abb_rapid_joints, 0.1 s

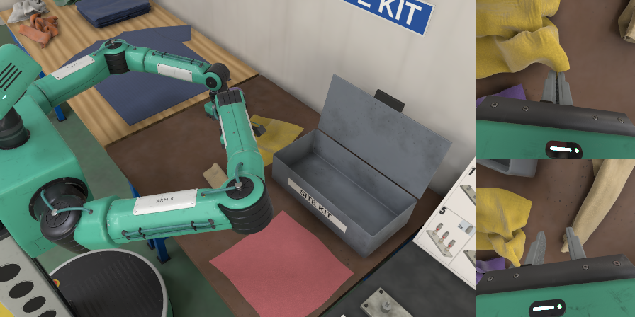R joints 109 43 -105 106 -83 81 -58, 592 -198 128, 13 0 -99, -87 -48 -11, 34. L joints 92 13 -91 74 96 -81 -29, 666 -30 70, 1 -16 -99, -100 1 -1, 2. Torso joints 508. Base. Camera 48 -903 1012, 42 56 -71, 78 -62 -2
T_ROB_R: MoveAbsJ [109.4,42.9,-104.7,105.6,-83.4,81.3,-57.6], vmax, fine, tool0;
T_ROB_R: g_MoveTo 33.6;
T_ROB_L: MoveAbsJ [92.0,12.9,-91.5,74.4,95.8,-81.0,-29.3], vmax, fine, tool0;
T_ROB_L: g_MoveTo 2.4;
Set_torso [508.0];
Set_base [0.0,0.0,0.0];

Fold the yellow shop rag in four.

T_ROB_R: MoveAbsJ [109.3,42.9,-104.7,105.6,-83.4,81.3,-57.6], vmax, fine, tool0;
T_ROB_L: MoveAbsJ [93.1,14.2,-92.2,78.3,95.5,-83.4,-26.9], vmax, fine, tool0;
T_ROB_L: g_MoveTo 5.6;
Set_base [0.0,-0.2,0.0];
